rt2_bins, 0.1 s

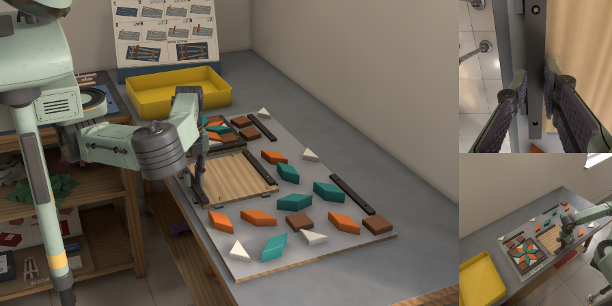R 504 -7 49, 0 0 -100, 100 1 0, 19. Base. Camera 128 -1296 886, 31 81 -49, 93 -36 -1

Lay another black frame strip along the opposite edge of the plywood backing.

0 128 128 125 128 128 128 235 128 128 128
